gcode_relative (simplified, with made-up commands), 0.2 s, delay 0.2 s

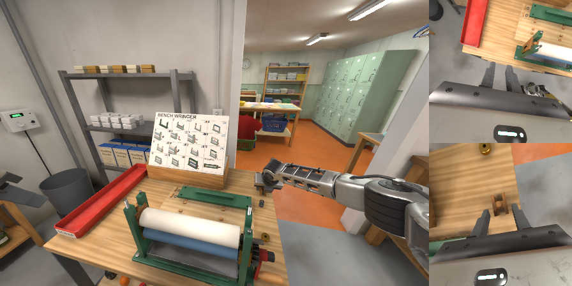R 665 -253 46, 49 -11 -87, -21 -98 0, 48. L 340 341 330, 48 0 -88, -21 -97 -12, 23. Base. Head -1 25. Camera 132 -2 536, 91 -2 -42, -2 -100 0

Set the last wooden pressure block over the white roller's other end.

T1 G91 G1 X0.0 Y0.4 Z0.6 A0.0 B0.0 C0.0 S0.0
